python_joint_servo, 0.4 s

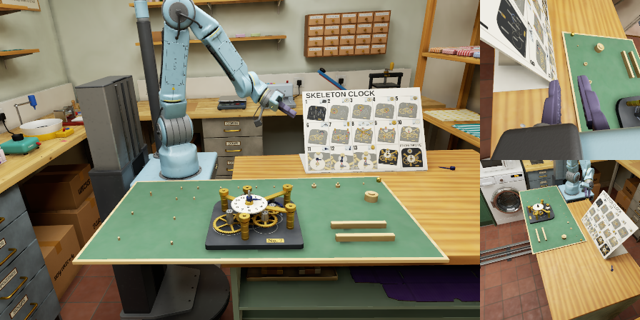R joints 61 11 71 143 64 -46 -59, 489 -33 204, 81 -28 -52, -2 -89 45, 22. Torso joints 523. Base. Camera 364 -1121 482, -6 92 -38, 100 4 -5
arm.servo_j([1.062, 0.196, 1.245, 2.501, 1.121, -0.802, -1.026])
arm.gripper.move(0.022)
torso.move(0.523)
base.move(0.000, 0.000, 0.000)

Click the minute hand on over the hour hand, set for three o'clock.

arm.servo_j([0.768, 0.386, 1.170, 2.526, 1.132, -1.261, -0.834])
